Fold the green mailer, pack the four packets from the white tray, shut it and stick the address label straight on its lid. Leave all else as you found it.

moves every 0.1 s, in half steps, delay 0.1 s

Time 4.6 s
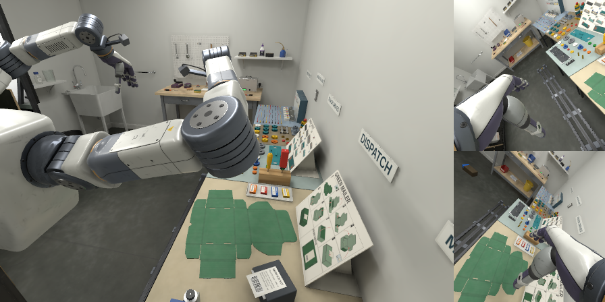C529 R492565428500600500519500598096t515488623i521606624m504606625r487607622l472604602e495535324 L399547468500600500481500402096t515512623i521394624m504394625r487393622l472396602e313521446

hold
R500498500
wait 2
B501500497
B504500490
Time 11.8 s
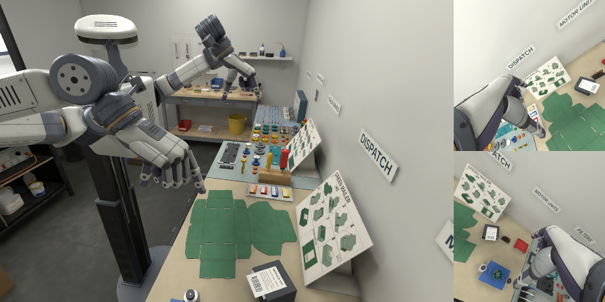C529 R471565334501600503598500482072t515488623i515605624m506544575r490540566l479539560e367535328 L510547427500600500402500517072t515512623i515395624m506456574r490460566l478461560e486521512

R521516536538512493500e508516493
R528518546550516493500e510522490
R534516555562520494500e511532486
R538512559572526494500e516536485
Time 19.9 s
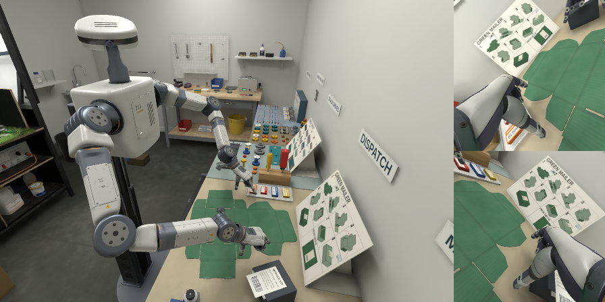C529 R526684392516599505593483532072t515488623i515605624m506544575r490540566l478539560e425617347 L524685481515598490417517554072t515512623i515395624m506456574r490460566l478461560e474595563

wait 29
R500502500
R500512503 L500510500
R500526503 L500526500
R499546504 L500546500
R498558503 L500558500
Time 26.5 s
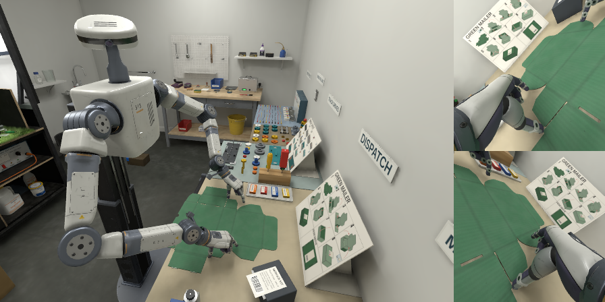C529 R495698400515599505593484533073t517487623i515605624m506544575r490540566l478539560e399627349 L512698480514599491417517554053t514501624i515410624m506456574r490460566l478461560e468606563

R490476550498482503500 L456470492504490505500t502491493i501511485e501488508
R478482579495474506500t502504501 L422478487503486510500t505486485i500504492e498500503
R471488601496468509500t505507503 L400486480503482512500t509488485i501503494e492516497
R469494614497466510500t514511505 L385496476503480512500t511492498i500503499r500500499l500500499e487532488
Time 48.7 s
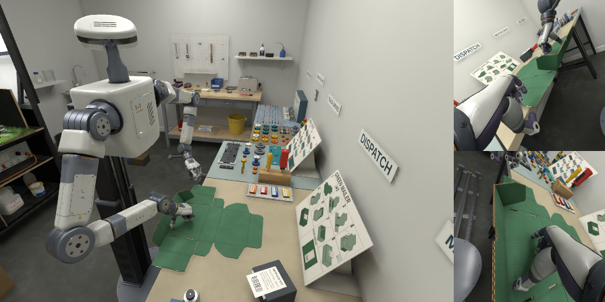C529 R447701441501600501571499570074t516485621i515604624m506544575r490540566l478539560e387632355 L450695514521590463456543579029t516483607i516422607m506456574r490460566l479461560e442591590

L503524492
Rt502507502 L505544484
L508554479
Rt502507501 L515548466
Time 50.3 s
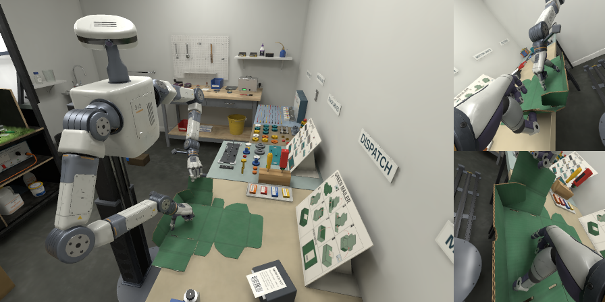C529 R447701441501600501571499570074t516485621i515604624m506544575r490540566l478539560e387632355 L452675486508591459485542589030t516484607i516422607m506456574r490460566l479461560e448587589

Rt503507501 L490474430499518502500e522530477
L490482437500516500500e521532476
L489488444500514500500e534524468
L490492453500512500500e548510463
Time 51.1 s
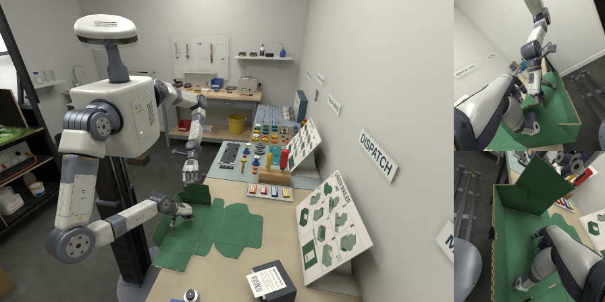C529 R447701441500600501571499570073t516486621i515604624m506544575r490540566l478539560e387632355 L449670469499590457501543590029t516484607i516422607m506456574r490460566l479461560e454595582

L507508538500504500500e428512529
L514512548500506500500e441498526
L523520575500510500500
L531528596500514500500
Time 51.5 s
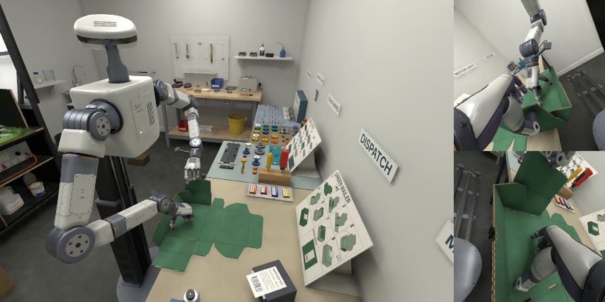C529 R447701441501600501571499570073t516486621i515604624m506544575r490540566l478539560e387632355 L450672479497591458505542591029t516483607i516422607m506456574r490460566l479461560e439598588

L539526604498518499500
L555518589498518499500
Rt502506501 L573510565501514498500
L594504535503508500500
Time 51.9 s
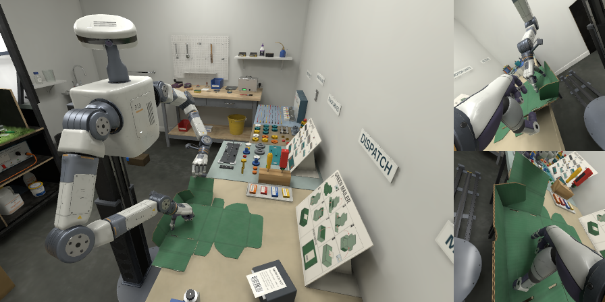C529 R447701441501600501571499570073t516486621i515604624m506544575r490540566l478539560e387632355 L458676498493590458515543589029t516483607i516422607m506456574r490460566l479461560e433594592

L604500511504504501500
R496524495496500499500 L608506486504502501500
R495524494496500495500 L601518466507500498500
R495524494495500486500 L587534448508500499500
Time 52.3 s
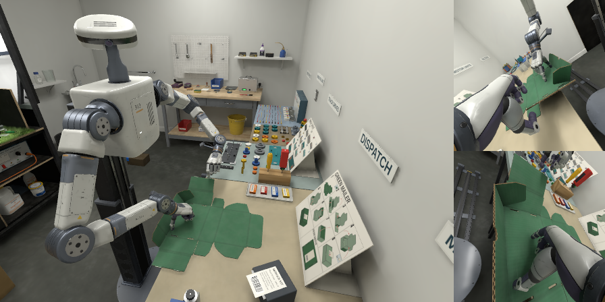C529 R447701441502600500571499570073t516486621i515604624m506544575r490540566l478539560e387632355 L478677499492591460518541590029t516483607i516422607m506456574r490460566l479461560e439598588

R493524492494502478500 L572546434511500498500
R492526494494502475500 L555558431510500497500
R495526494493500480500t501506502 L534568435
R498526493494500488500 L515572446
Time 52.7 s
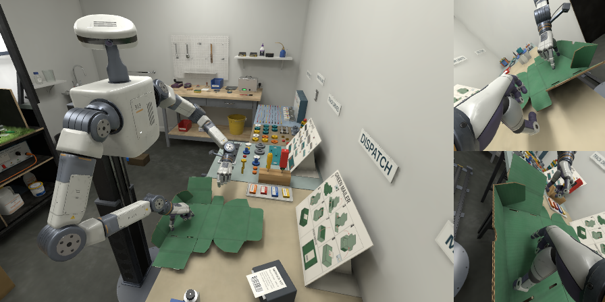C529 R446700441516599498571490570073t516486621i515604624m506544575r490540566l478539560e379633357 L491686487493594465518535592029t516483607i516422607m506456574r490460566l479461560e450610575

L505572456503500500500
Ri501488503 L500562470
L499544484
L499524494
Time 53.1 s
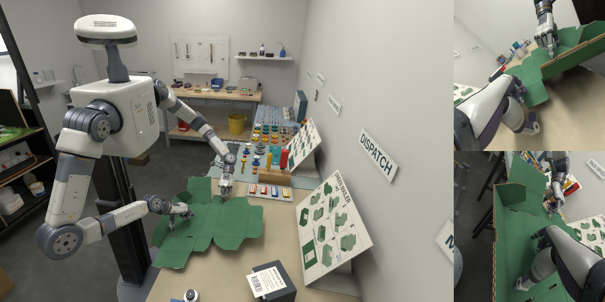C529 R446700441520598497570488570073t515486622i515603624m506544575r490540566l478539560e376633359 L492700480493594467519534592029t516483607i516422607m506456574r490460566l479461560e453620563

Rt502506501 L501510498i500500501
L503504500
Ri501488503
hold
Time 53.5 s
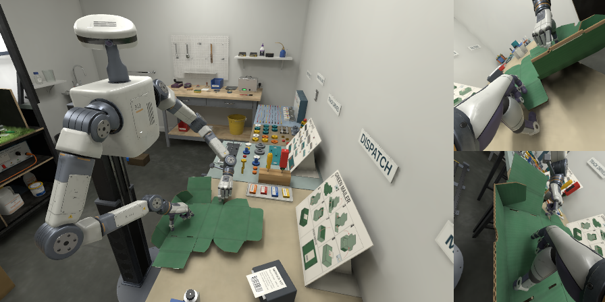C529 R446700441519598496571489570073t515486622i515604624m506544575r490540566l478539560e376633359 L492701479493594467519534592029t516483607i516422608m506456574r490460566l479461560e453620563

Rt502506502 Li500501500
hold
hold
L502502491
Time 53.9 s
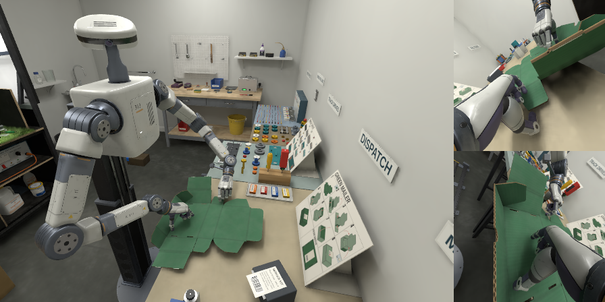C529 R446700441519598497571489570073t515485621i515603625m506544575r490540566l478539560e376633359 L492701479493594467519534592029t516483607i516423608m506456574r490460566l479461560e453620563

Rt502506501 L500500483
Rt503506501 L497494470497500500500
L497484468i500499501
L495464466493500502500
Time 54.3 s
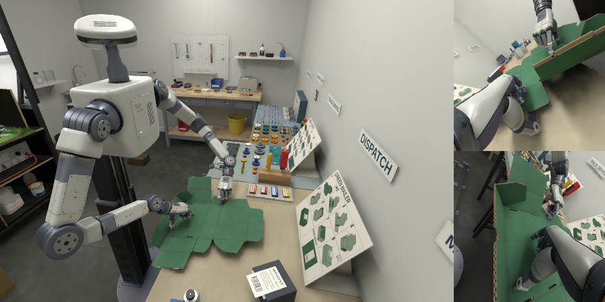C529 R446700441519598496571489570073t515486621i515603624m506544575r490540566l478539560e376633359 L491700476494594466518535592029t516484607i516424607m506456574r490460566l479461560e454621562

R502526491499500504500t503506502 L500448473490500503500i500499500
R503526490502500511500t503506502 L500444467488500503500
R504524491501500518500 L495450454489500502500
R503524490500500523500t503506501 L491470438496500502500
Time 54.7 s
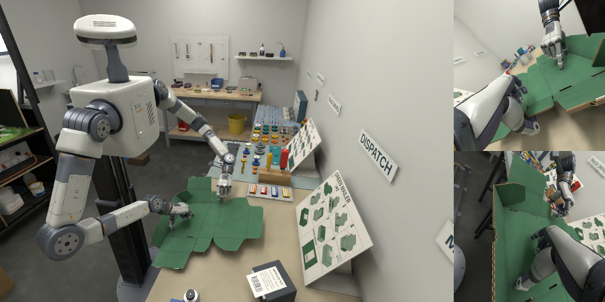C529 R446700441516599498571489570073t516486622i515603624m506544575r490540566l478539560e377633358 L490691470492591460518541589030t516484607i516423608m506456574r490460566l479461560e454619563

R503524490500500523500i502488503 L487492428504500501500
R502524491500500520500 L487512425508500499500
R499524492500500517500t503506502 L487526428512500497500
R498524493 L489540434512500497500
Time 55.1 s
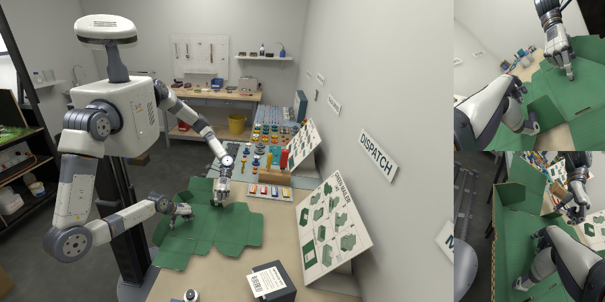C529 R447700441503600500572498570073t517486621i516603625m506544575r490540566l478539560e386632355 L487690454493593463518537591030t516484607i516423608m506456574r490460566l479461560e459621556

L490550443512500497500
R493524492498500503500t502507501i500489502 L493548460511500498500
Rt502506501i500489502 L497534478508500499500
L502504501
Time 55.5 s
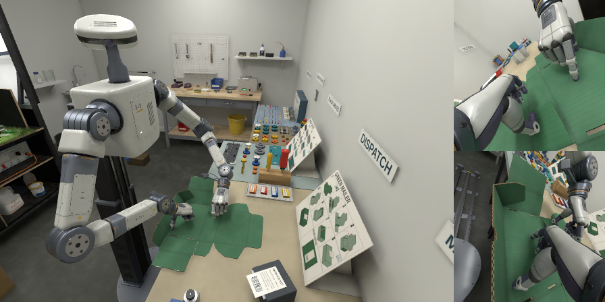C529 R447700441501600501572499570073t516486622i516603624m506544575r490540566l478539560e387632355 L486698446494595470519531593029t516483607i516423608m506456574r490460566l479461560e462623548

Rt502506502 L506474519501498498500
L508444539503494500500
L507428548506492499500
Ri500488503 L506432542508490499500
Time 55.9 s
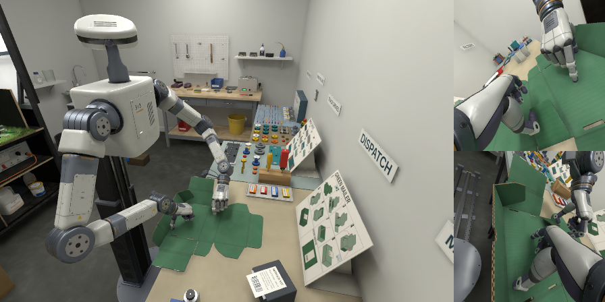C529 R447700441501600501572498570073t516485622i516603624m506544575r490540566l478539560e387632355 L487692451495596472517529594029t516483607i516423608m506456574r490460566l479461560e464620551

Rt502506501 L503448530508492499500
L503472512504494501500
R496524492
Rt503506501
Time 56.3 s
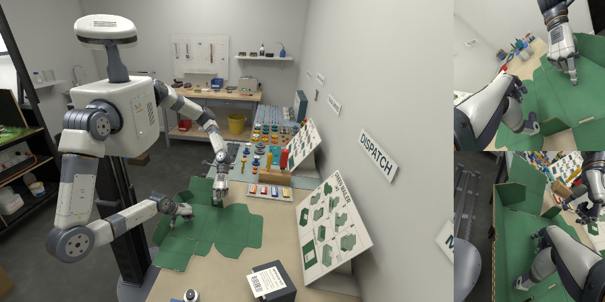C529 R447700441501600501572499570072t516486622i515604624m506544575r490540566l478539560e387632355 L487683456497597476512525596029t516483607i516423608m506456574r490460566l479461560e466610560

hold
hold
hold
hold
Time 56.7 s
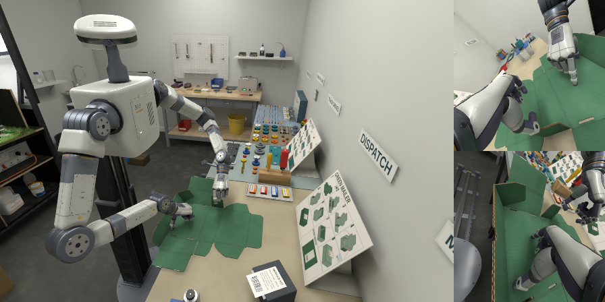C529 R447700441501600501572499570072t516486622i515604624m506544575r490540566l478539560e387632355 L487683456497597476512525596029t516483607i516423608m506456574r490460566l479461560e466610560

L500502500
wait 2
L503502500
hold
L503502500
Rt502506502
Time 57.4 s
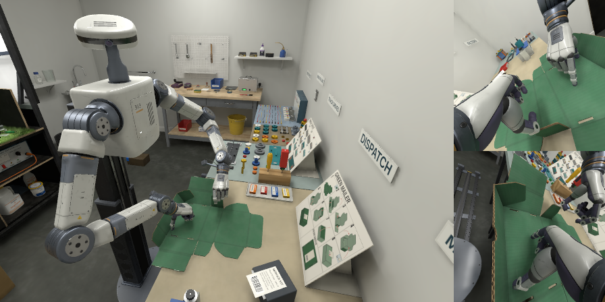C529 R447700441501600501571499570073t516486621i515603624m506544575r490540566l478539560e387632355 L487683456497597476512525596029t516483607i516423608m506456574r490460566l479461560e466610560

hold
Ri500488503
hold
Rt502506501
hold
hold
Rt502506501
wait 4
Rt502506502
hold
hold
Ri500488502
Rt502506501
hold
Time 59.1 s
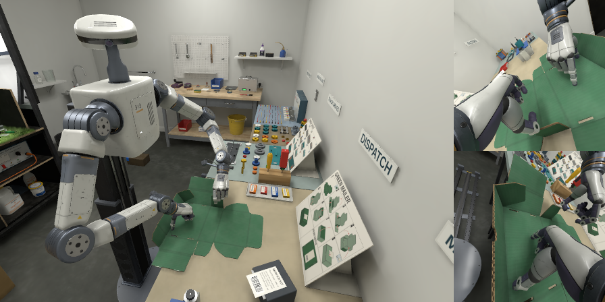C529 R447700441501600501572498570073t516486622i515603624m506544575r490540566l478539560e387632355 L487683456497597476512525596029t516483607i516423608m506456574r490460566l479461560e466611560

hold
Rt502506501
hold
hold
hold
hold
hold
hold
hold
hold
hold
hold
Rt501506501
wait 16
Rt501506501
hold
hold
hold
hold
Rt500506501
hold
Rt500508503i500487504 Lt500501501i500499500
R496518492t500518503i500481500 L497498500497498500500t500506509i499490514
R496508492t500522496i500483497 L492494501493494500500t500514516i499478518
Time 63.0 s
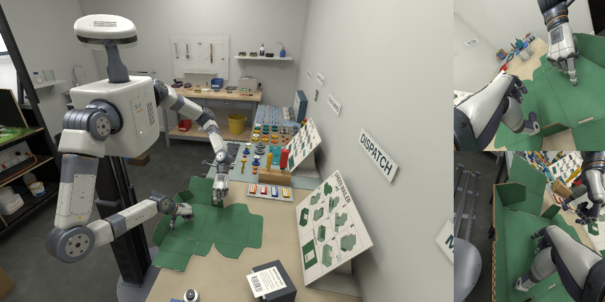C529 R447700441501600501572499570073t516486621i515603624m506544575r490540566l478539560e387632355 L487683456497597476512525596029t516483607i516422608m506456574r490460566l479461560e466611560

R496488492t499521497i500485497 L481488506486488499500t500525514i500475512
R496468495t499517491i501484486 L470478507476480499500t498522507
R500444500t499509490i501489485e510486480 L460472510470476500500t501514501
R498434499501498498500t500507490i500496492 L454472511468474499500t500506500
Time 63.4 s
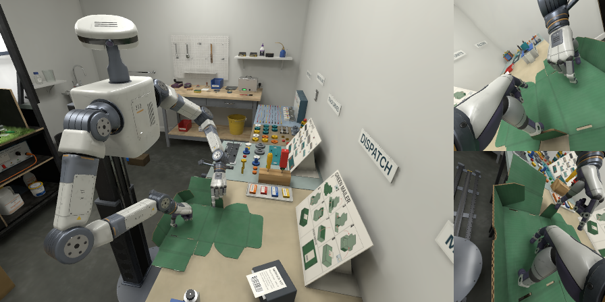C529 R446698440500600500572500570042t515508618i515585619m506544575r490540566l478539560e386631354 L484680457500594467505533594066t516507624i515396624m506456574r490460566l479461560e461611566

R490438487505494496500t501505494i500499498 L456474509470474500500t500502500
R477448470512490491500t501513496i501491499m500500498r500500498l501501498 L457478508473476500500
R472462461514488488500t500502499i500498499m500500499r499500500l501500500 L459486504483480500500
R472476464514488488500t500507498i501493497m500500498r500500499l500500499 L464498501497486500500
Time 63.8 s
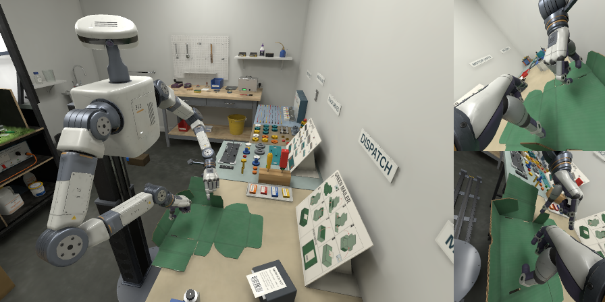C529 R444686437503600503569496572028t516517608i516577610m506544574r490540566l479539559e386625347 L475675458507586449489552585072t515512623i516394624m506456574r490460566l479461560e444616574

R476484469513490490500t500496499i500504499m500500501r500500501l500500501 L472502494504492501500
R479486472513490490500i500503499 L476504489506494502500
R479486472513490490500 L474508495509494504500e590446487
R475486466516488489500 L469514502515492506500e601440476
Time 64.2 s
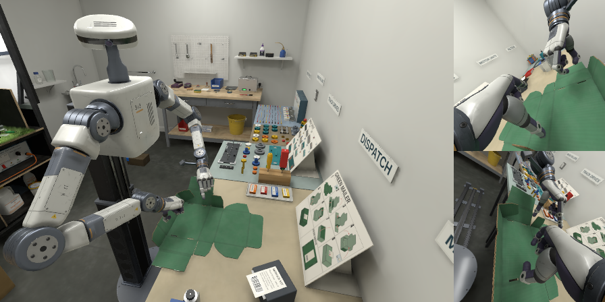C529 R439681431510599513563484576026t516519607i516576608m506544574r490540566l479539560e381614337 L469674457511585449483552584072t515512623i516394624m506456574r490460566l479461560e446613575

R467484460517486488500 L463522502522492507500e591452466
R464484458518484486500 L456526499527492508500e578472453
R453492462521480486500 L448532496532492507500e569486442
R444502465525474486500 L444540495536492509500e565500427
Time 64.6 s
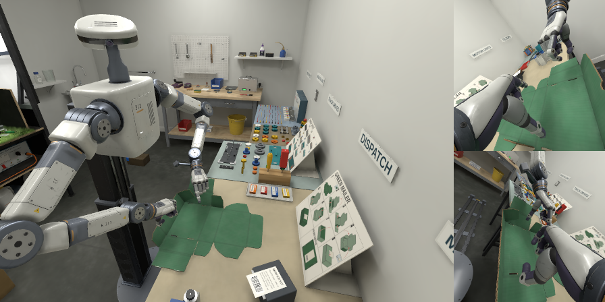C529 R434678424517595525554470579029t516517607i516577608m506544574r490540566l479539560e377601330 L462678457510592461476540588072t515512623i516394624m506456574r490460566l479461560e463604569

R436512469527472488500 L449554494540494510500
R436520475525470486500 L460568493539496512500
R445536484523474490500 L473576490534498511500
R462552494518478493500 L482578491528500509500e522526421
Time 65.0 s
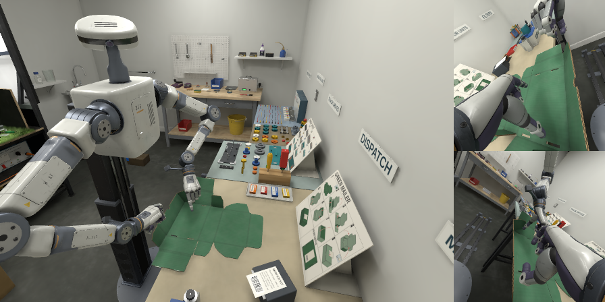C529 R422679419519588543536452580029t516517607i516577608m506544574r490540566l479539560e377593326 L452688457505599485470515594072t515512623i516394624m506456574r490460566l479461560e475606554

R483564502512484497500 L489566494519500504500e512522441
R506564505507488498500 L495548496510500503500
R530536497504492498500 L497532500
R550500490 L498524503
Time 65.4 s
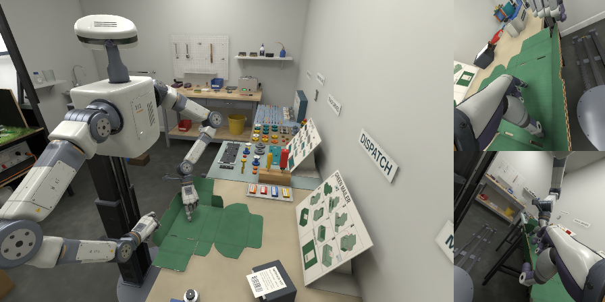C529 R418690419517583554524444579029t516517607i516577608m506544574r490540566l479539560e380601329 L450701456501600499469501595074t514514622i515394624m506456574r490460566l479461560e478610542

R565474494 L499526504
R571464506 Lt502497501
R568464529 Lt503496501
R560470550 Lt504496502i503499500
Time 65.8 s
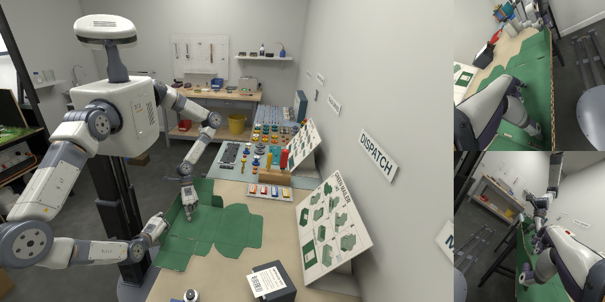C529 R429687418516582555522443579029t516516607i516577608m506544574r490540566l479539560e385602329 L449701456501600499469501595074t513515622i513395624m506456574r490460566l479461560e477610542

R545482569 Lt504495502i504499500
R527494578
R503508580 Lt505494502i504499500
R485518576 Li504499500
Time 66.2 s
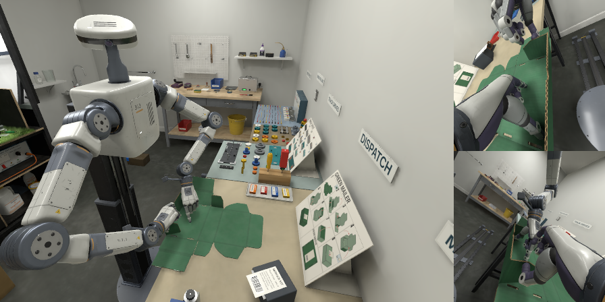C529 R437684430516582555522443579029t516516607i516577608m506544574r490540566l479539560e392607332 L449701456501600499469501595074t513515622i514395624m506456574r490460566l479461560e477610542

R474524561 Lt505493502
R474522538 Li504498500
R495506506
R520486480 L499524504t504497501i504499500
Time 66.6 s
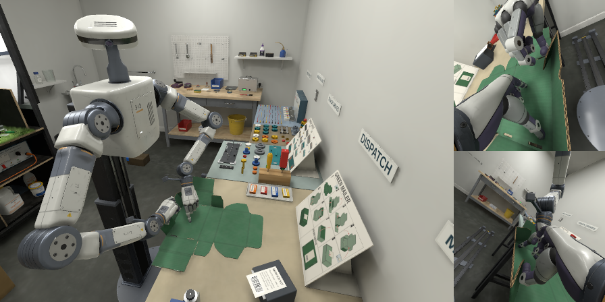C529 R433687443516582555522443579029t516517607i516577608m506544574r490540566l479539560e392615337 L450701456501600499469501595073t514514621i515395624m506456574r490460566l479461560e477610542

R547460458499506502500 Lt504500500
R558446446496512502500 Lt504504499
R551444433495518504500
R535454421492522504500
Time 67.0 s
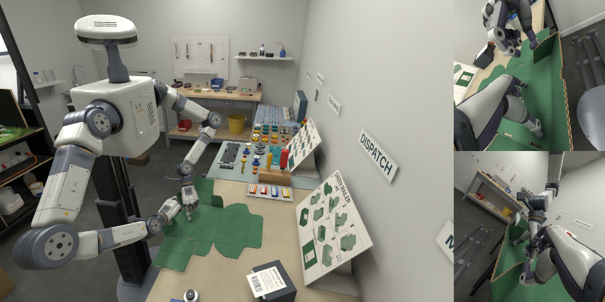C529 R440681436518583553525444579029t516517607i516577608m506544574r490540566l479539560e394609333 L450701456501600499469502595074t515514621i515394624m506456574r490460566l479461560e477610542

R511470403492524504500 Li504499500
R495486391492526504500
R480498387491526506500
R470502390491526506500
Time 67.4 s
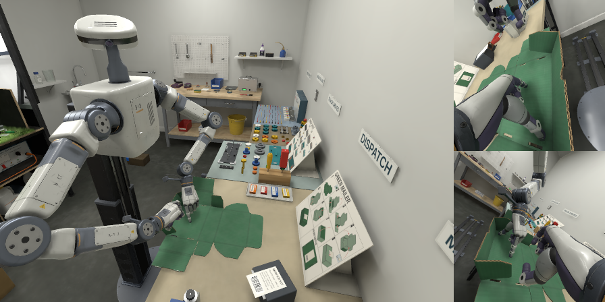C529 R443675418523586545539449577029t516517607i516577608m506544574r490540566l479539560e385596326 L450701456501600498469502595075t515515621i515395624m506456574r490460566l479461560e477610543

R456512402492528504500
R445524411495528504500
R436534422495528504500e470460497
R437542427495528504500 Li504498500
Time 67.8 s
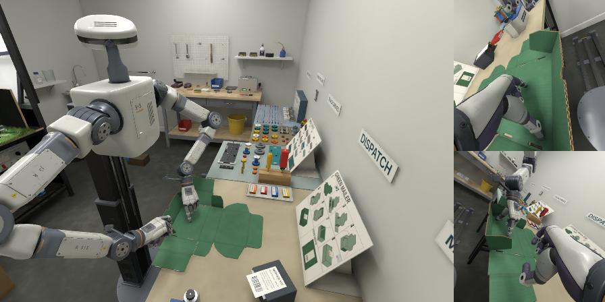C529 R435677398528589536555455570029t516517607i516577608m506544574r490540566l479539560e373584324 L450701456501600498469502595075t515515621i515395624m506456574r490460566l479461560e477610543

R452560447495528504500
R472574467498522503500
R488570486499516502500
R495552494500510500500
